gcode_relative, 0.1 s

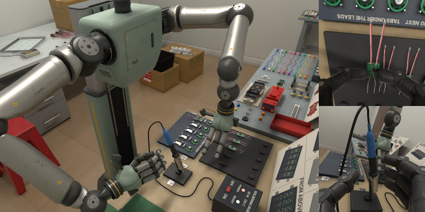R 363 -265 122, 25 96 10, 87 -27 42, 38, tips 0 -29 145, 23 27 146, 0 27 146, -23 27 147. L 494 0 44, 1 -4 -100, 2 100 -4, 11, tips 0 16 128, 23 -103 129, 0 -12 130, -23 -92 138. Base. Camera 698 -694 711, -48 67 -57, 83 56 -4

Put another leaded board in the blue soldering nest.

T1 G91 G1 X0.0 Y0.0 Z0.0 A0.0 B0.0 C0.0 S38.3
T2 G91 G1 X-20.9 Y10.8 Z0.1 A-0.2 B0.0 C0.0 S7.2
